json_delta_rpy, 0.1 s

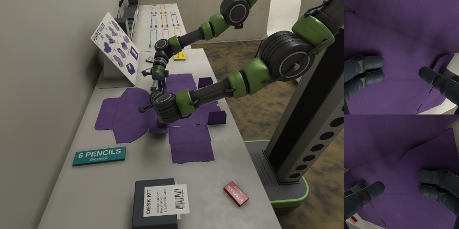R 660 -44 23, 10 46 -88, -30 -83 -47, 45, tips 0 -32 129, 12 30 130, -12 31 130. L 660 52 21, 10 -47 -88, 30 -83 47, 45, tips 0 32 129, 12 -31 131, -12 -31 131. Base. Camera 620 660 571, -2 -73 -68, -100 6 -3

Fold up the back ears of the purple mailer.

{"right": {"position": {"x": -0.6, "y": -2.2, "z": 8.6}, "rotation": {"roll": -2.2, "pitch": -0.7, "yaw": 1.6}, "grip": 0.38}, "left": {"position": {"x": -0.1, "y": 1.9, "z": 8.0}, "rotation": {"roll": 2.6, "pitch": -0.6, "yaw": -1.6}}}
